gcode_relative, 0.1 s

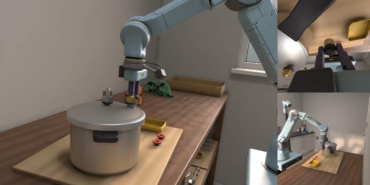R 544 172 158, 0 0 -100, 10 -99 0, 31. Camera 220 852 335, 40 -89 -21, -90 -42 8

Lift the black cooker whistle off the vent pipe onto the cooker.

G91 G1 X-0.2 Y-8.3 Z-21.6 A0.0 B0.0 C0.0 S24.7
